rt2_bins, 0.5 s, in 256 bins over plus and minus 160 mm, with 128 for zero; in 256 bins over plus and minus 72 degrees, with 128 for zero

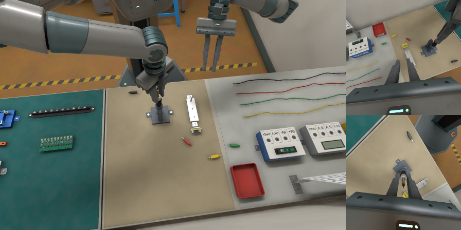R 508 -175 155, 0 0 -100, -37 93 0, 26. L 523 39 212, 47 -33 -82, -57 -82 0, 24. Base. Camera 856 -319 777, -36 22 -90, 50 87 1

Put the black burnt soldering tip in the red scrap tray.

0 127 128 143 128 128 128 203 128 128 128 128 128 128 206 128 128 128
